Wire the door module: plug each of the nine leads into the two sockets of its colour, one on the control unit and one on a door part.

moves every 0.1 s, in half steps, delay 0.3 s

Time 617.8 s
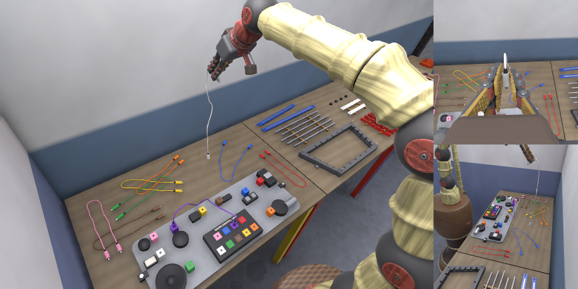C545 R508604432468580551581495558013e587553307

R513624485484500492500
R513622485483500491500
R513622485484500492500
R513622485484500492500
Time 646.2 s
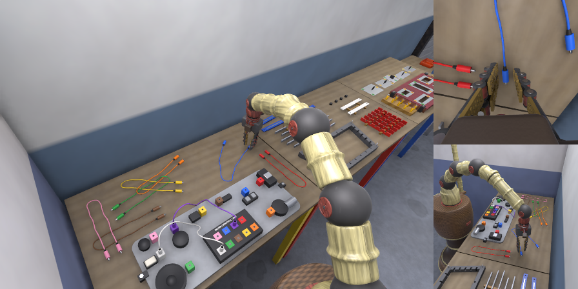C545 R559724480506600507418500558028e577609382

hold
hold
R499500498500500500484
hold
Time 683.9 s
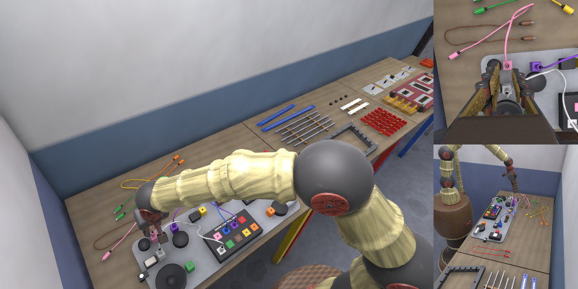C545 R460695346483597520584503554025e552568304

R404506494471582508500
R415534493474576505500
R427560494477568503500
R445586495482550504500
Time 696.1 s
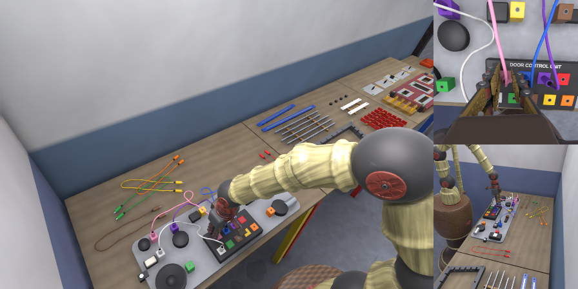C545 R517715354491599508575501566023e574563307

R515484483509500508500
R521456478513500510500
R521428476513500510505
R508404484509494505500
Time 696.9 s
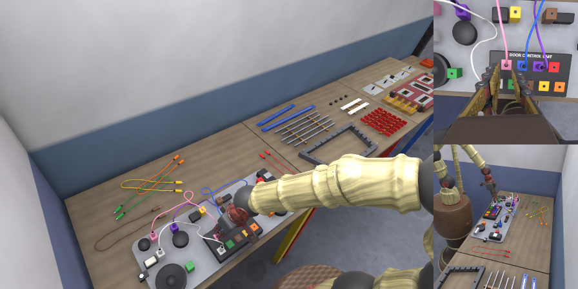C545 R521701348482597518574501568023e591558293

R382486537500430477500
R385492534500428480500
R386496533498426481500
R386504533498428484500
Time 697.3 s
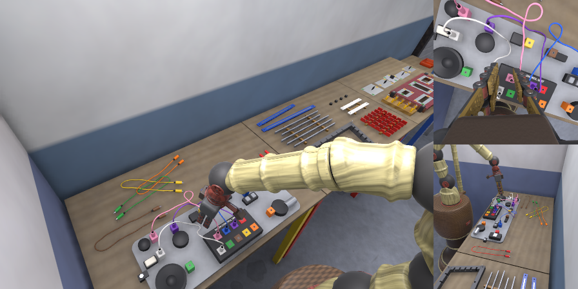C545 R503688353488598515544492589028e583557298

R387518535496430485500
R395540531496434485500
R407560530496440488500
R428582521495452494500
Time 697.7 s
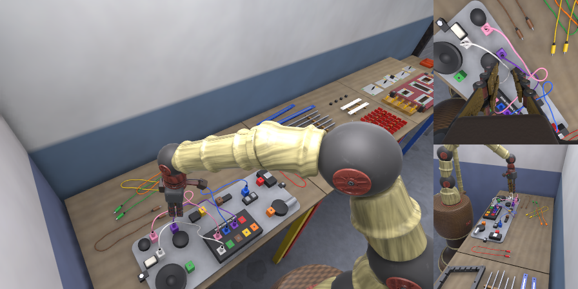C545 R477688361498600509490491599028e558564310

R448590515496464495500
R473578508499478498500
R488556504500490503500
R500526500
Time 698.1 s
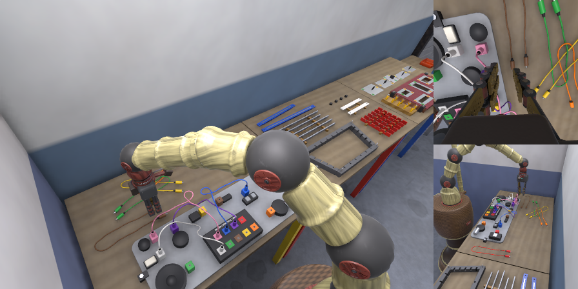C545 R455704367506600504445500584028e531584323

hold
hold
hold
R508506504500502500500
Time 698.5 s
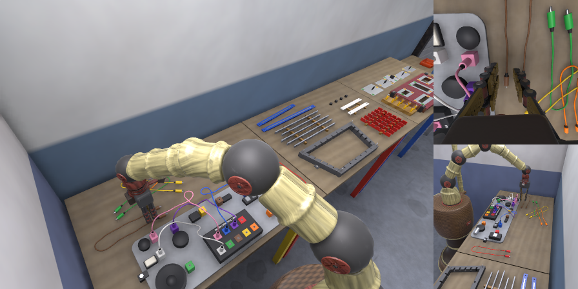C545 R452715368506600504439501579028e528588324

R515514509500504500500
R524524517500506500500
R529532521500508503500
R530536519500508503500
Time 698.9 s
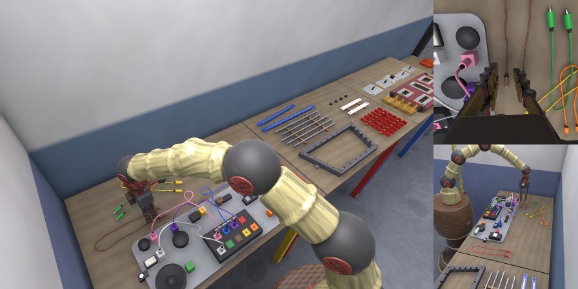C545 R452715369505600504439500580028e528588325

R525534516
R515528509500504500500
R507524502500502500500
R503516500
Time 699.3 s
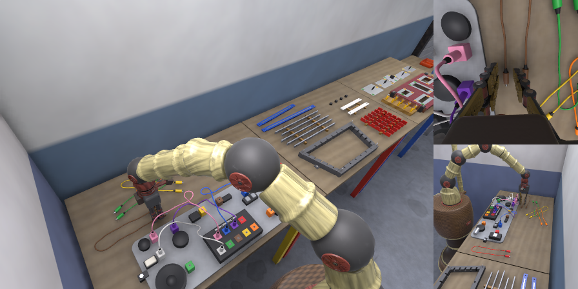C545 R457722373505600503444500583028e529590328

R502508499
R503504498501500502484
hold
Re485506507
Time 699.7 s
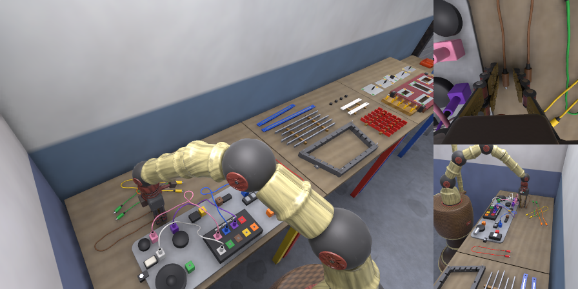C545 R459728374505600503445500583028e528593330

hold
hold
hold
R501502502
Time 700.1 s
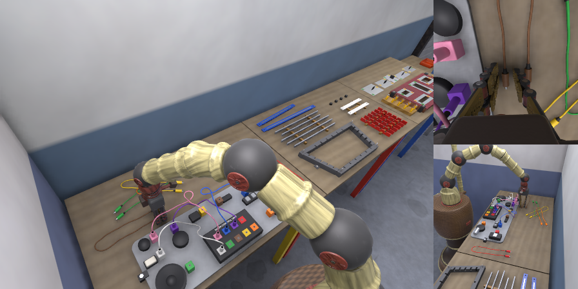C545 R459728374504600503445500583028e528593330

hold
hold
hold
R503486500
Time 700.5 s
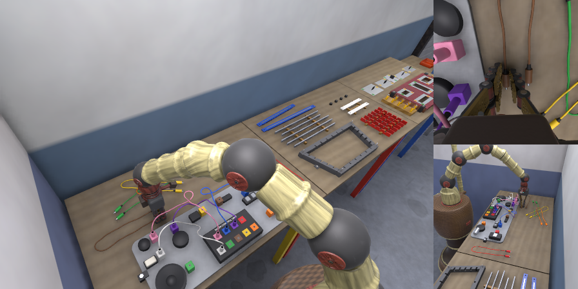C545 R459728374504600503445500583013e527593330

R506468501
R508430501501504502500
R512400503501510502500
R519382508504516502500
R528382516505524503500
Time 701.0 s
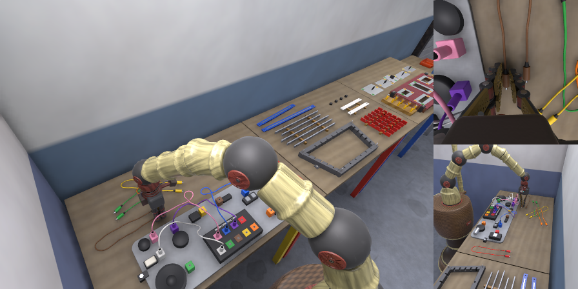C545 R459725374504600503445500583013e529591330

R541388529505538506500
R555402538505552509500
R569424550507564512500
R582446556508574517500
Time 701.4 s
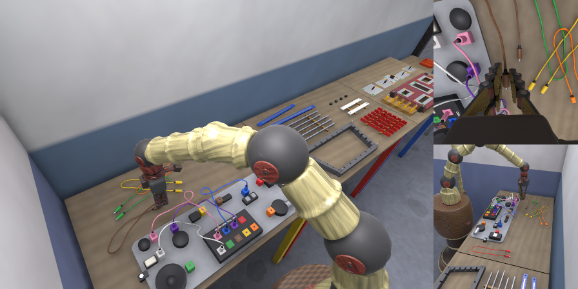C545 R464700377502600506458496591013e539579325

R587472559508582519500
R589496562506584521500
R585526560504580522500
R578548558503574523500
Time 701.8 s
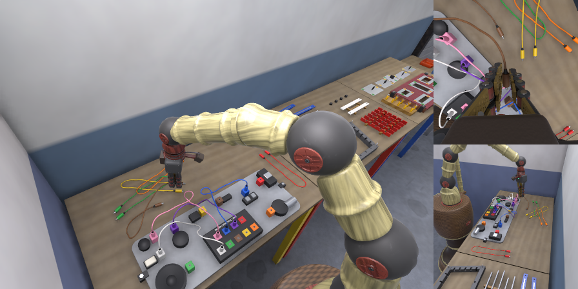C545 R479686389495599511509489599013e554569322

R567572547500562520500
R554590536501550517500
R538604526501536512500
R525606516501522507500
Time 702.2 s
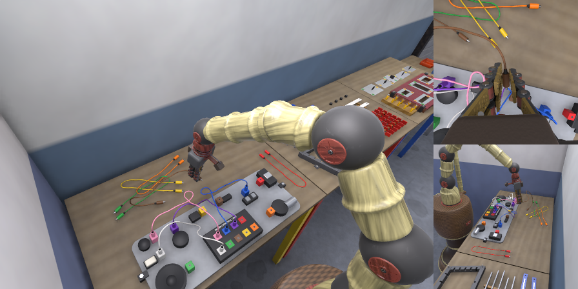C545 R496694402487597519563494577013e564566324

R513584507501510504500
R506556501501504502500
R503524498
R502506496
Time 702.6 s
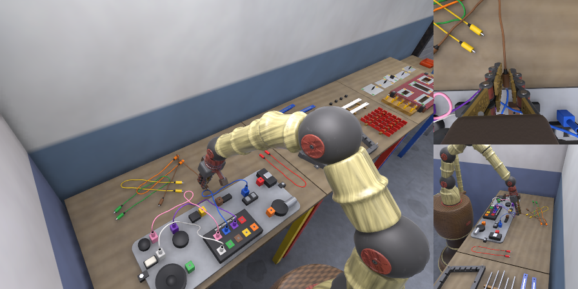C545 R504716408484596522580500560013e562573333

hold
hold
hold
R492498493
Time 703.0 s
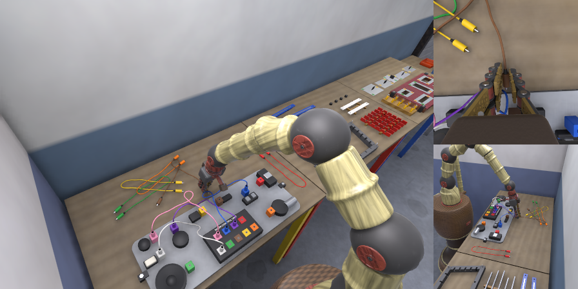C545 R504721408484596522581500559013e560577336

R482498484
R471500472
R460502465
R456504463
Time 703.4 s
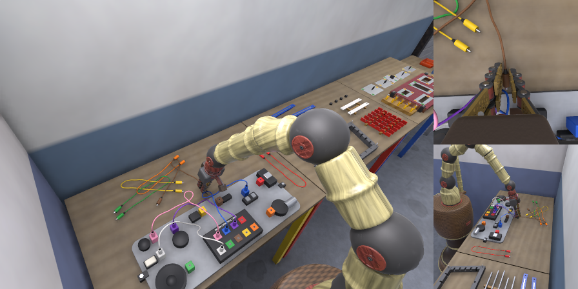C545 R502722406484596522581500559013e559577335

R459506464
R474510470
R487512477
R502510483
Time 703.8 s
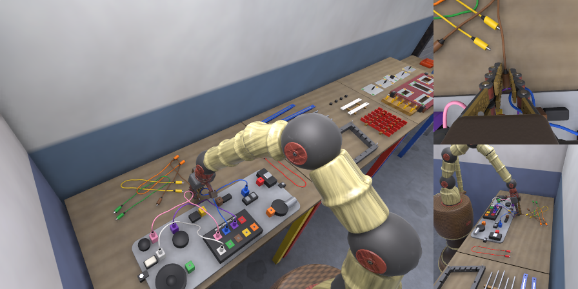C545 R493723400484596523581499559013e555578333

R509504485
R510494487
R509486488
R510486487
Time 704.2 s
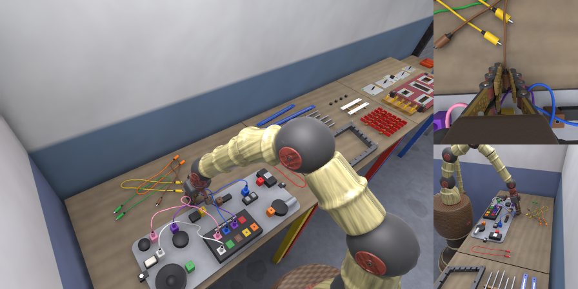C545 R491726395484596522581500559013e553579332

R512486486
R513488485
R515490483
R515490486
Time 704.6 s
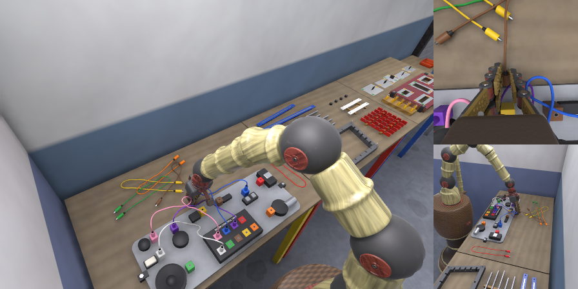C545 R492724393484596523581500559014e554577330

R513492487
R510496490
R507496492500500500493
R500496503
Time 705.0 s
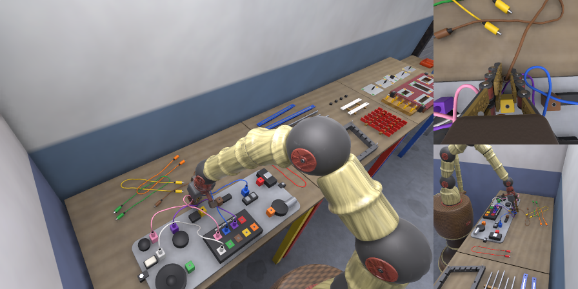C545 R495722390484596523581500559014e556575328

R490490516
R476480534
R470466543
R476442537
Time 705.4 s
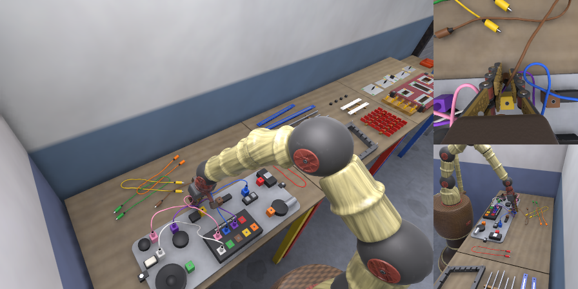C545 R495722390484596523581500559014e557575327

R486414524
R502392509
R518384501500500500500
R544394491496500498500
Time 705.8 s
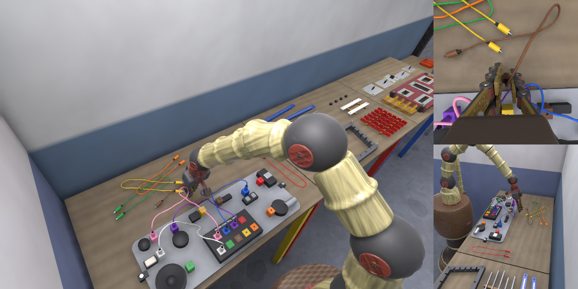C545 R489713398484596522581500559013e556575329

R569414484493500495500
R592450481492500493500
R606490476491500492500
R600534478492500493500
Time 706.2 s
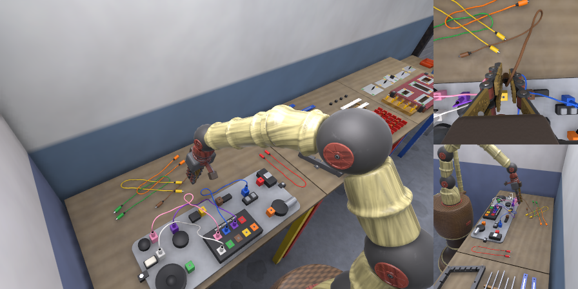C545 R497688397484597521580500559013e569563319

R580564483493502495500
R550570489
R523554494498500497500
R509526495
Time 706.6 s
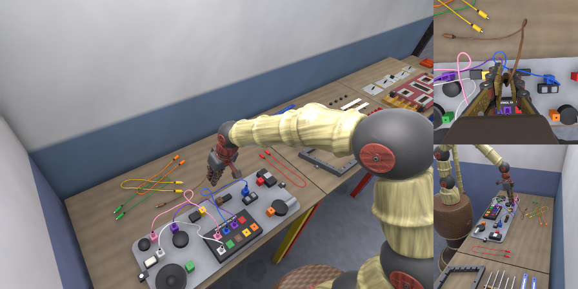C545 R515691393488598516580500559013e576561315

hold
hold
R504496499
hold
